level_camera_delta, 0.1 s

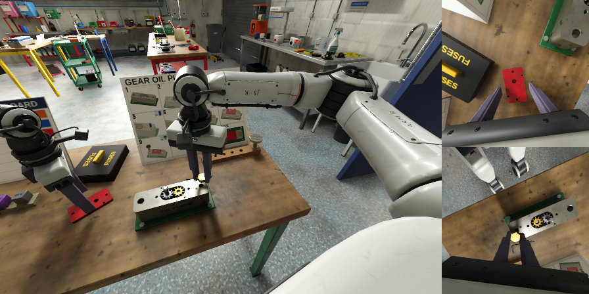R -54 369 305, 0 100 0, -97 0 24, 23. L -397 424 268, 0 100 0, 70 0 -71, 76. Base. Camera 464, 0 65 76, 100 0 0

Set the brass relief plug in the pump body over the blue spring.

R494504492500497500477 L500500500 B500500500
